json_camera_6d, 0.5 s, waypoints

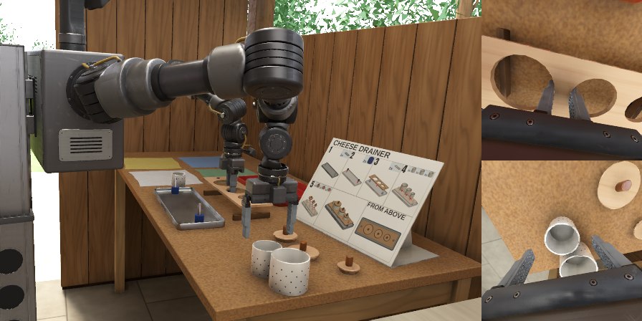R 64 162 1017, -6 98 19, 93 -2 36, 100. L -35 104 1572, -6 98 19, 39 20 -90, 23. Base. Camera 458, 6 -98 -19
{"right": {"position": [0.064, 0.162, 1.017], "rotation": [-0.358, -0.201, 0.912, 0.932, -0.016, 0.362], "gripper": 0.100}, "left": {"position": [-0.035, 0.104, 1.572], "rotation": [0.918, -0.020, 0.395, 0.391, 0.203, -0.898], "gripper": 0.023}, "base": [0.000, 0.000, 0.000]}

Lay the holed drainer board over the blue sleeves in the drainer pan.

{"right": {"position": [0.064, 0.162, 1.017], "rotation": [-0.356, -0.202, 0.912, 0.933, -0.017, 0.360], "gripper": 0.100}, "left": {"position": [-0.066, 0.059, 1.548], "rotation": [0.920, -0.019, 0.392, 0.387, 0.203, -0.899], "gripper": 0.000}, "base": [0.000, 0.000, 0.000]}
